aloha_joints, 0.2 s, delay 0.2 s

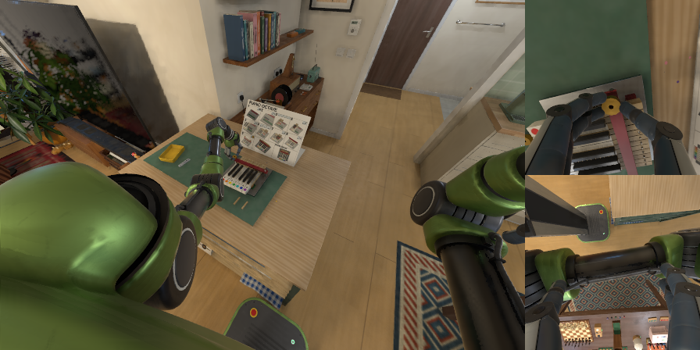R joints -3 76 130 -2 114 1, 271 -206 1447, 0 0 -100, 100 0 0, 126, tips 0 -75 146, 12 74 147, -12 74 147. L joints 34 48 53 32 -76 126, 684 563 975, 0 0 -100, 95 -32 0, 18, tips 0 18 145, 12 -16 147, -12 -17 147. Torso joints 659. Base. Head 30 48. Camera 104 41 1663, 58 33 -75, 50 -87 0
[0.599, 0.831, 0.923, 0.562, -1.326, 2.197, 0.14, 0.000, 0.018, 0.145, 0.012, -0.016, 0.147, -0.012, -0.017, 0.147, -0.052, 1.326, 2.272, -0.037, 1.988, 0.025, 1.00, 0.000, -0.075, 0.146, 0.012, 0.074, 0.147, -0.012, 0.074, 0.147, 0.659, 0.000, 0.000, 0.000, 0.523, 0.838]

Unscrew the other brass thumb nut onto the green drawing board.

[0.573, 0.773, 1.044, 0.388, -1.230, 2.530, 0.02, 0.000, 0.008, 0.141, 0.012, -0.009, 0.144, -0.012, -0.008, 0.144, -0.052, 1.326, 2.273, -0.036, 1.988, 0.025, 1.00, 0.000, -0.075, 0.146, 0.012, 0.074, 0.147, -0.012, 0.074, 0.147, 0.659, 0.000, 0.000, 0.000, 0.522, 0.838]
